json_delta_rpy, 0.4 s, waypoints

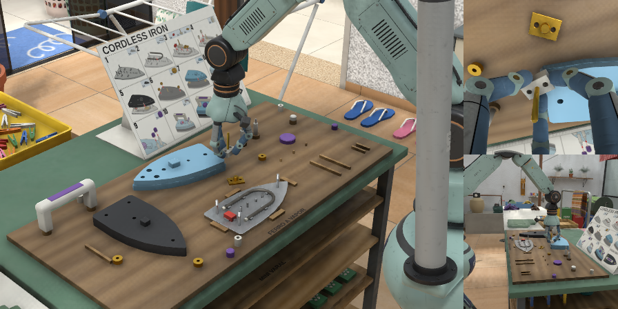R 500 58 73, 1 -1 -100, 78 62 0, 23, tips 0 -20 146, 17 10 145, -17 10 146. Base. Camera -464 1162 912, 56 -66 -50, -76 -65 0

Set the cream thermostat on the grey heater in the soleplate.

{"arm": {"position": {"x": -96.9, "y": 75.3, "z": -3.5}, "rotation": {"roll": 0.2, "pitch": 0.5, "yaw": -6.3}, "grip": 0.06, "thumb": {"thumb_x": 0.0, "thumb_y": 5.2, "thumb_z": -2.2}, "index": {"index_x": -6.6, "index_y": -4.0, "index_z": -3.3}, "middle": {"middle_x": 7.0, "middle_y": -4.9, "middle_z": -3.1}}}
